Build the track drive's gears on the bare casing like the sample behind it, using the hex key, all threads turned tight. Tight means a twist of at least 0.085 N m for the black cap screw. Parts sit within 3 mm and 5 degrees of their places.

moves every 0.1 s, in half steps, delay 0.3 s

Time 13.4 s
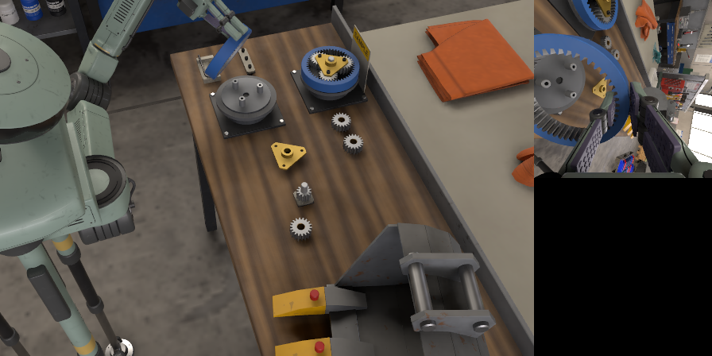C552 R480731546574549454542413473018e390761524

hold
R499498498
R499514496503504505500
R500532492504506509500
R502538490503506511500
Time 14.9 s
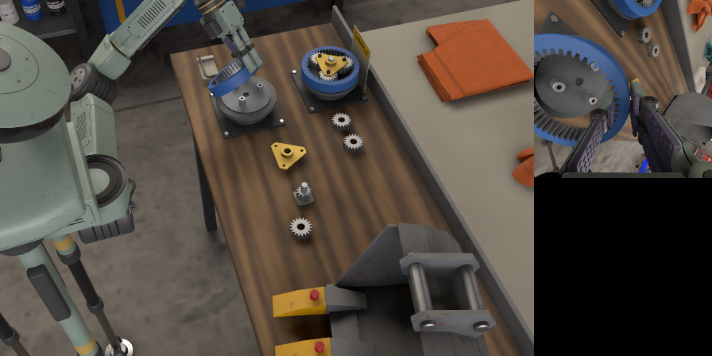C552 R489749539550578462566438458018e395753525

R522538485522500535500
R518532488519500530500
R513526491516500525500
R510524492515500522500
R508520494513500520500
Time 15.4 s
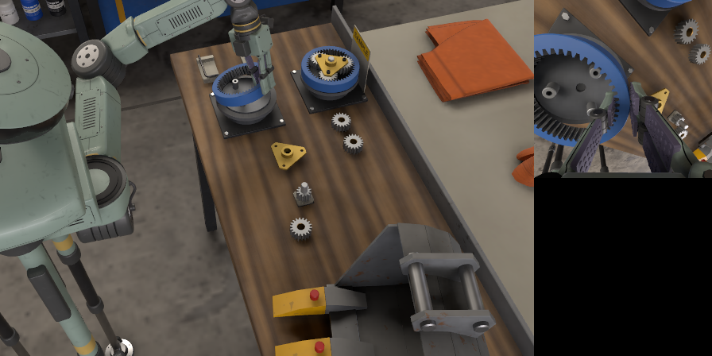C552 R497760534519596481581473448017e404735524

R505516495511500515500
R503510497507500512500
R502508499506500510500
R500506498506500510500
R500502498
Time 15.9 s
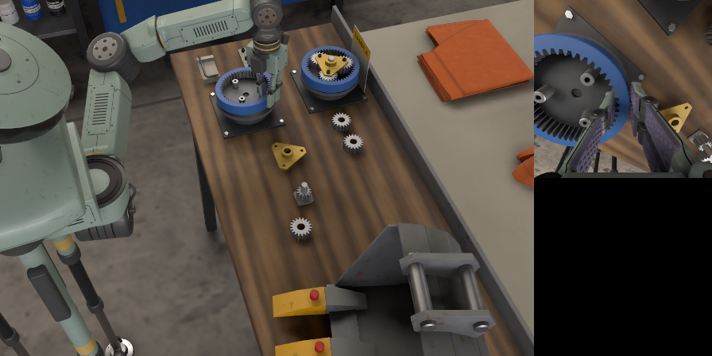C552 R499768533500600493584496446017e413730523

hold
hold
R500498500500500500510
R500498500500500500509
hold
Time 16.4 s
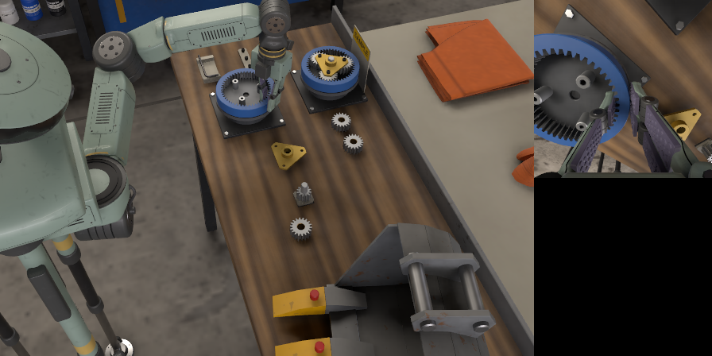C552 R500770532494600496584503446017e416729523

hold
hold
R500500500
hold
hold
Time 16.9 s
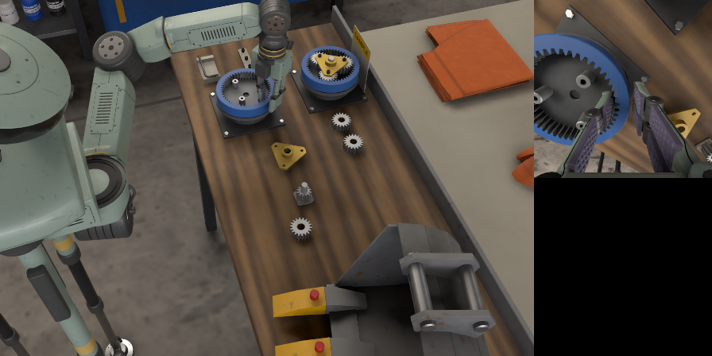C552 R500770532495600496584503446027e416729523

R502472500
R509448498506496500511
R539452491525484500500
R574472486547470502525
R602496481565460498500
R617510478574456492525e615458455
R617520478576456484500e628496460
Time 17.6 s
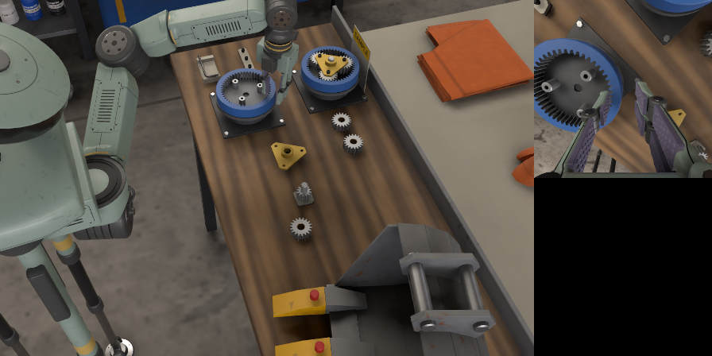C552 R505762531494600508588509454036e420724520

R617526480575460480510e634514454
R611528479572466475500e632518443
R601528478567472474500
R570534485546482481500
R534538494523492489500
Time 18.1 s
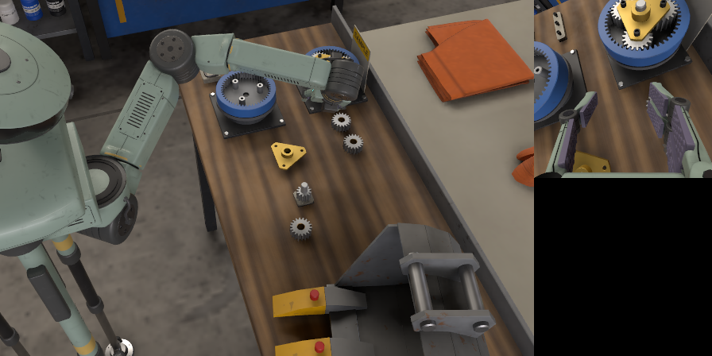C552 R535765526489576564599514500067e451717509

R508526500
R500510498502502499500
hold
hold
hold
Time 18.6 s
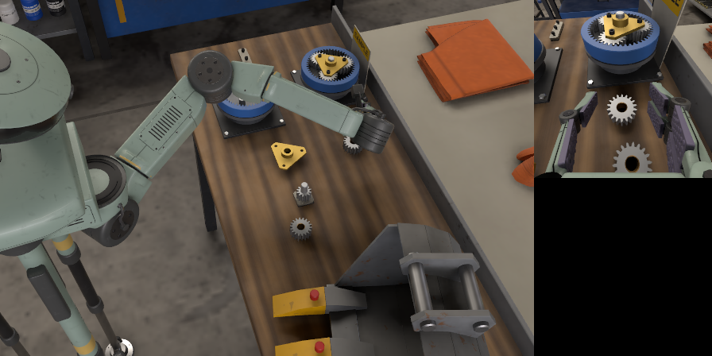C552 R547772524488557582599500514067e470723500

hold
R499512506
R498526510500498500500
R498532510
R499532506
R499528504
R499524504
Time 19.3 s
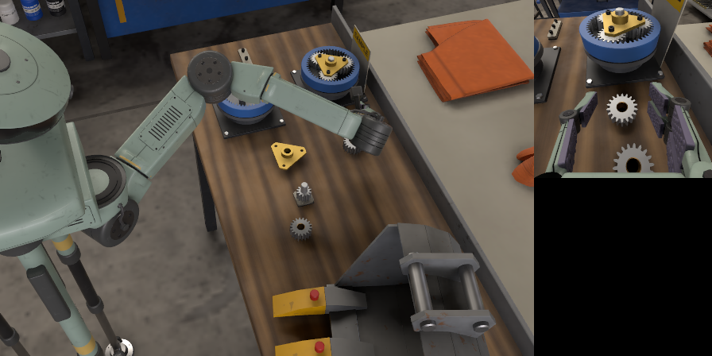C552 R547775525488556582599500514067e470724501

R500514502
R500506502
hold
R500500500500500500460
R500500500500500500460
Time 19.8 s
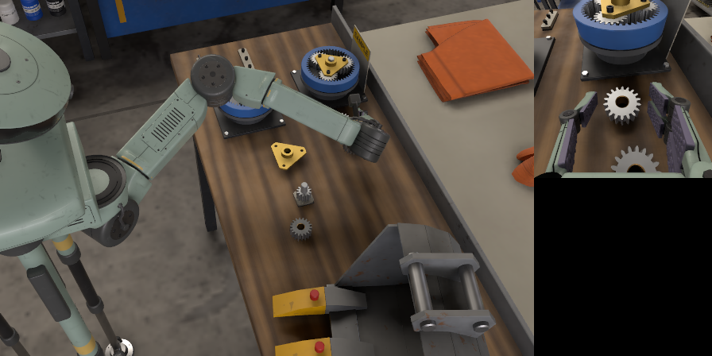C552 R547782526488556582599500514067e470727502

R500500500500500500460
R500500500500500500460
R500500500500500500460
R500500500500500500460
R500500500500500500490
